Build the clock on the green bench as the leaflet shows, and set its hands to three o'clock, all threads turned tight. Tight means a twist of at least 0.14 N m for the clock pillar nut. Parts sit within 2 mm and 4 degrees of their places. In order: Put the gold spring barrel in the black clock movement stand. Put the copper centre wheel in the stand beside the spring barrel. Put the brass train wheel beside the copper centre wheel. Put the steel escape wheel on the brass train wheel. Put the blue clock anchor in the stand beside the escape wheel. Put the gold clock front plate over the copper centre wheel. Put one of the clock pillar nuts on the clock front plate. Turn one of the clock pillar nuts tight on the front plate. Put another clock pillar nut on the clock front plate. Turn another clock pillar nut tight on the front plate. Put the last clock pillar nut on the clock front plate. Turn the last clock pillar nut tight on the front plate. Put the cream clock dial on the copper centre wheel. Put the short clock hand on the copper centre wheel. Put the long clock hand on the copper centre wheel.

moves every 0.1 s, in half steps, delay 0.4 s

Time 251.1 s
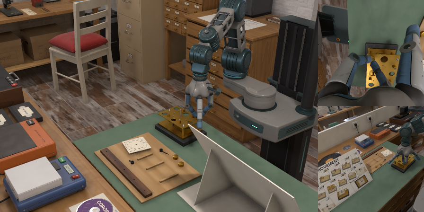C528 R537699606500600500401500515002t500489657i616500645m500511657r388500647e574605661

R498506500500614502500e508508499
R496506500500614500500
R496506500500606500500
R498506500500570500500
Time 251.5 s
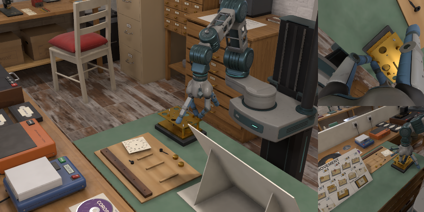C528 R537699606501600500443500582002t500490657i616500645m500511657r388500647e575606660

hold
hold
hold
R498500502t500502499i502500499r499500500
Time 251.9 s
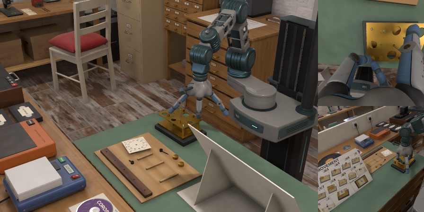C528 R537699606500600500518500598002t500490657i616500645m500511657r388500647e576607660

R498496502500494500500t500499500i504500496m500499500r495500496
R500496502500456500500t500497500i505500495m500502500r491500493
R500498500500414500500t500497501i505500495m500503501r489500491
R500500500500392500500t500497501i505500496r493500495
R500500500500388500500r496500497e502498500
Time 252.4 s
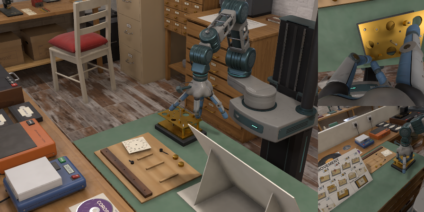C528 R537699606500600500530500596002t500490657i616500645m500511657r388500647e576607660

R500500500500388500500m500501500
R500498500500388500500
R498500498500388500500
R500500500500388500500
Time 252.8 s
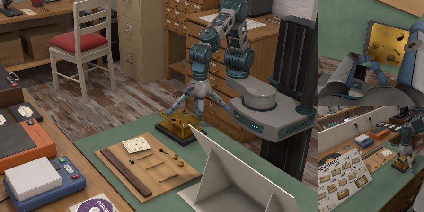C528 R537699606500600500479500598007t500487658i622500640m500513657r377500639e575606661

R502500500500388500500
R500500500500388500500
R500500500500388500500e500502500
R500500500500388502500
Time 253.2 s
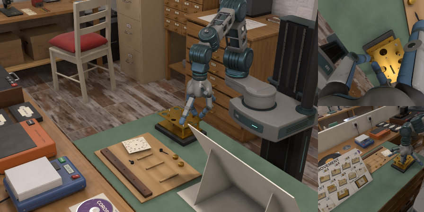C528 R537699606500600500414500551009t500486658i624500638m500514657r376500638e574605661

R500500500500388502500
R500500498502388500500
R500500500502388500500
R500500500500388500500
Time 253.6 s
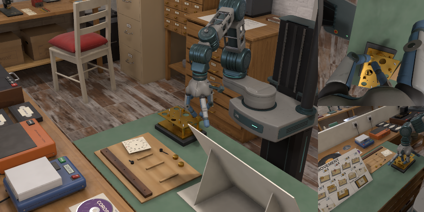C528 R537699606501600500404500472009t500486658i624500638m500514657r376500638e574604661

R500500500500388500500
R500500500500390502500
R500500500502388502500
R500500500502388500500e502502498
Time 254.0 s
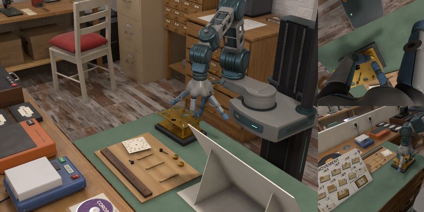C528 R537699606500600500454500411009t500486658i624500638m500514657r376500638e573604661

R500500500502388500500
R502500500500388500500
R500500498500388500500
R498500500500388500500
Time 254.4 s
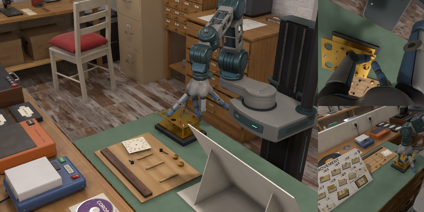C528 R537699606500600500534500406009t500486658i624500638m500514657r376500638e572603661

R500500500500388502500
R500500500500388502500
R500500500500388500500
R500500502500396500500
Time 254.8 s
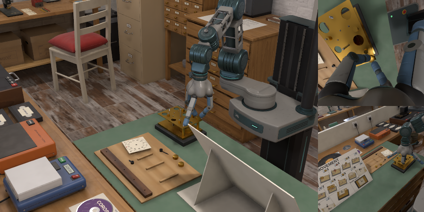C528 R537699606501600500592500460009t500486658i624500638m500514657r376500638e572603661

R500504500500434500500
R500508500t500506500m500495500
R500506500500500500500
R500504500500516502500t500506500m500495500
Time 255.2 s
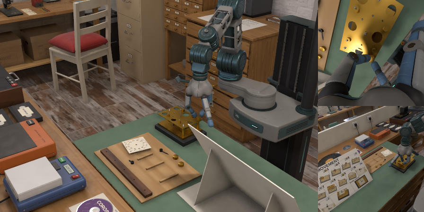C528 R537699606500600500592500540009t500486658i624500638m500514657r376500638e571602661

R500506500500552500500t500505499m500494499
R500506500500590500500t500503498m500496498e504508496
R500508500500610500500t500504497i497500502m500494497r503500502
R502508500500614500500i496500504r504500504
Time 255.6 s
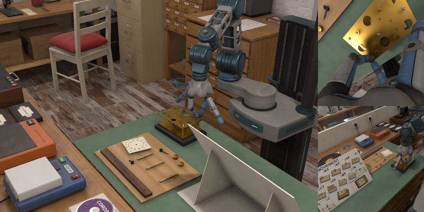C528 R537699606500600500576500564004t500489658i624500638m500512658r376500638e571602661

R500506500500614498500i494500505r506500505
R500506500500614498500i493500505r507500505
R500506500500614500500
R500506500500614500500i494500504r506500504
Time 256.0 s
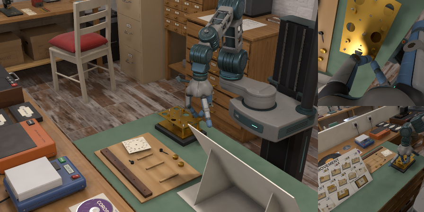C528 R537699606499600500599501516002t500490658i623500639m500511658r377500639e572603661

R498506500500614500500
R498506500500614498500e502508496
R498506500500614498500
R498506500500614500500
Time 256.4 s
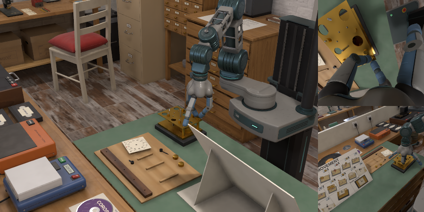C528 R537699606500600500579500439002t500490658i616500645m500511658r384500645e572603661

R498506500500612500500
R498506500500614500500
R498506500500614500500
R498506500500614500500e504508496
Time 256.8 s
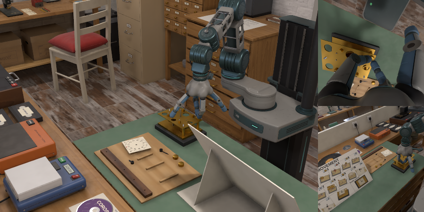C528 R537699606500600500510500401002t500490658i612500647m500511658r388500647e573604661

R498506500500614500500
R498506502498614500500
R498508502498614500500
R498508502500614500500
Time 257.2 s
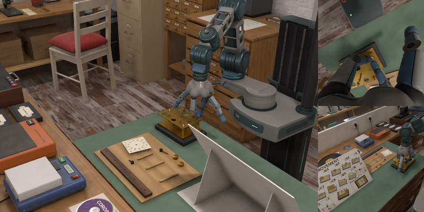C528 R537699606500600500435500424002t500490658i612500647m500511658r388500647e573604661

R500508502500614500500
R500508502500614500500e506508497
R500508502500614500500e508510497
R500508502500614498500e504508496
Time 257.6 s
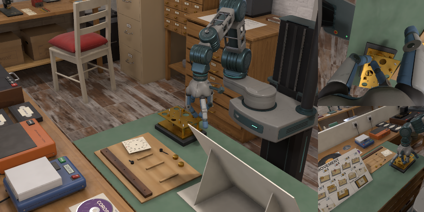C528 R537699606500600500400500495002t500490658i612500647m500511658r388500647e574605661

R500508502500614498500e504504498
R500508502500614500500e504504498
R500508500500614500500e506506499
R500508500500606500500
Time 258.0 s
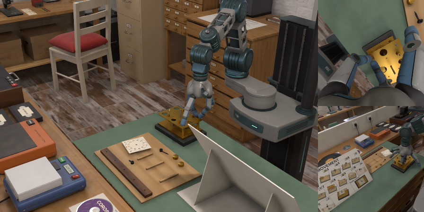C528 R537699606499600500428500569002t500490658i612500647m500511658r388500647e575606660

R500508500500568500500
R500508500500528500500
hold
hold
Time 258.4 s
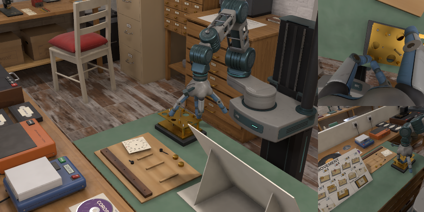C528 R537699606500600500500500600002t500490658i612500647m500511658r388500647e576607660

R500502500i499500501m500495497
R500498500500494500500t500503498i502500499m500497498r497500499
R500496502500458500500t500499499i507500495m500501499r493500495
R500496502500416500500t500496500i510500492m500503500r489500492
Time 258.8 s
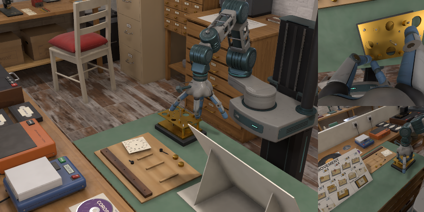C528 R537699606500600500530500595002t500490658i612500647m500511658r388500647e576607660

R500498500500396500500t500496500i510500492
R500500498500392500500r494500495
R500500500500392500500t500499500
R500500500500392500500e500500500
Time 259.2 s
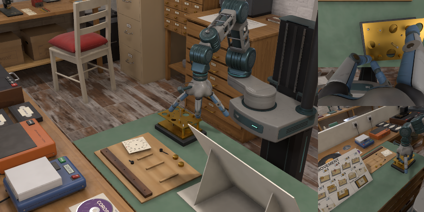C528 R537699606500600500510500599002t500489657i616500645m500511657r383500644e576607660

R500500500502390500500
R500500500502390500500
R498500500500392500500
R500502500500392500500
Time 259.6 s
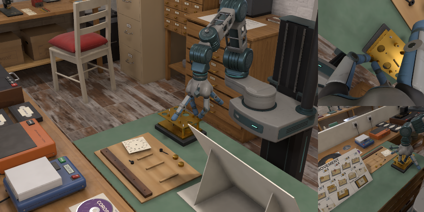C528 R537699606500600499437500577009t500486658i624500638m500514658r376500638e575605661

R502500500500392500500
R500500500500392500500
R498500500500392500500
R500500498500392500500e502502498
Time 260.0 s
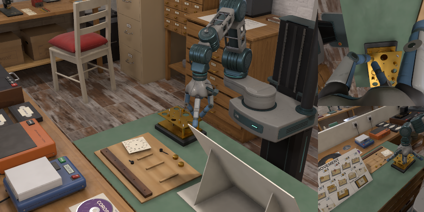C528 R537699606500600500400500509009t500486658i624500638m500514658r376500638e574605661

R500500500502392502500
R502500500502392502500
R500500500500392500500
R498500500500392500500
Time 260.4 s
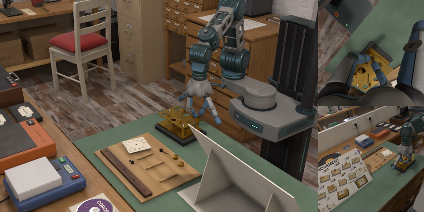C528 R537699606500600499424500435009t500486658i624500638m500514658r376500638e573604661

R500500500500392500500
R500500500502392500500
R500500500502392502500
R500500500500398502500
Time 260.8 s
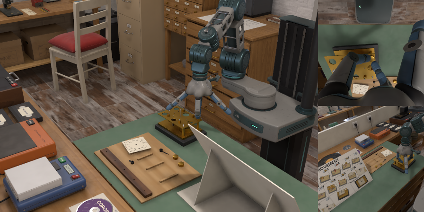C528 R537699606500600500492500400009t500486658i624500638m500514658r376500638e573604661

R500504500500436500500
R500508500t500505500m500494500
R500506500500500500500
R500504500500514500500t500505500
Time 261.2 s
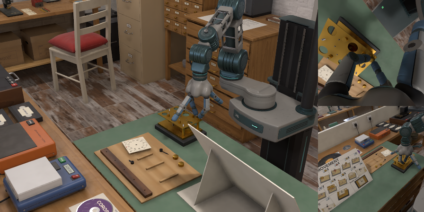C528 R537699606500600500565500424009t500486658i624500638m500514658r376500638e572603661

R500506502500550500500t500505500m500495500e504508498
R500506502502588500500t500503498i499500501m500494497r501500501
R500506502500606500500t500503497i496500503r503500503
R498508500500610500500i495500505r505500504
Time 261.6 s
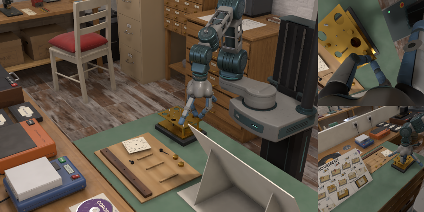C528 R537699606500600500578500437002t500489658i624500638m500510658r376500638e572603661

R498506502500612500500i494500505r505500504
R498506502500612498500i493500505r504500504
R498504502500610498500i496500503r507500505
R500504502500610500500i495500504e506508497
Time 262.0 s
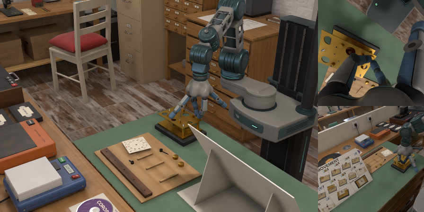C528 R537699606500600500528500404002t500489658i622500640m500510658r378500640e572603661

R500504502502610500500i496500503r503500502
R500504502500610500500r503500502
R498504502500610498500
R500504502500610498500
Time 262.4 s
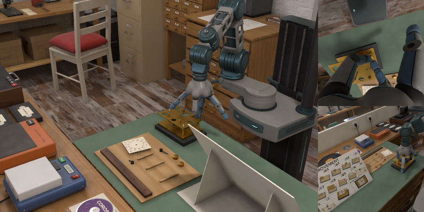C528 R537699606500600500452500412002t500489658i615500645m500509658r385500645e572603661

R500504502500610500500
R500504502500610500500e508506499
R500504502500610500500
R500504500500610500500
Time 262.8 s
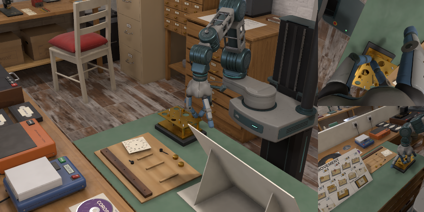C528 R537699606500600500404500472002t500489658i612500648m500510658r388500648e573604661

R500504500500610500500
R500504500498610500500
R500504500498610500500
R500504500500610500500e508508499
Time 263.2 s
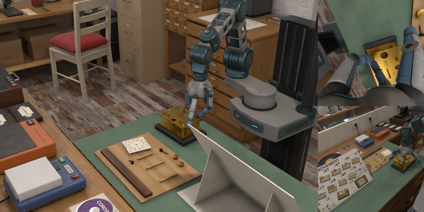C528 R537699606500600500412500548002t500489658i611500648m500509658r389500648e574605660

R500504500500610500500
R500504500500604500500
R498504500498566500500
R498504500500526500500
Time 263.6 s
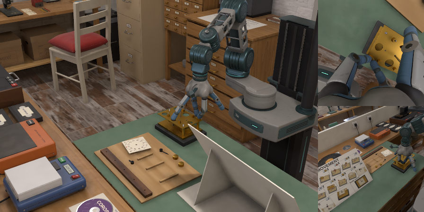C528 R537699606500600500472500596002t500489658i611500648m500509658r389500648e575605660

R500504498500506500500
hold
hold
R500500500i501500499m500496497r499500499
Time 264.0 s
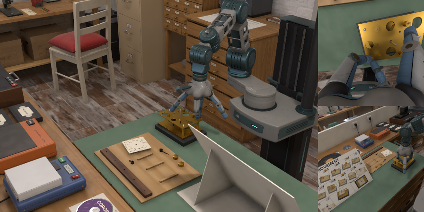C528 R537699606500600500529500596002t500489658i611500648m500510658r389500648e576607660

R500496498500494500500t500501499i506500496m500499498r494500496
R500496498500462500500t500498500i511500492m500503500r490500492
R500496500500428500500t500497500i511500491m500504500r489500492
R500498502500408500500
R500498500500404500500r496500496
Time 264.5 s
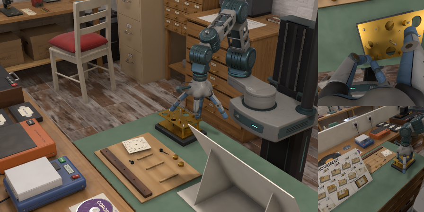C528 R537699606500600500530500595002t500489658i612500648m500510658r389500648e576607660

R500500500500404500500e502500500
R498500498500406500500
R500500500500406500500
R500502500500410500500
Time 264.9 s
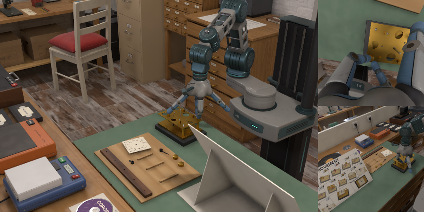C528 R537699606500600500487500599008t500486657i623500639m500513657r377500639e575606660

R500504500500442500500
R502508500t500505500m500495500
R500508500500502500500
R500504500500508500500t500505500m500495500
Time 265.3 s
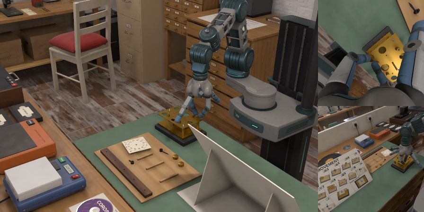C528 R537699606500600500426500567009t500486657i624500638m500514658r376500638e575605660

Rt500501500m500495500
R498506502500508500500t500506497m500491495r501500500
R500508500500522500500t500516490i497500503m500477484r503500503
R500508500500538500500t500525482i494500506m500465471r507500506
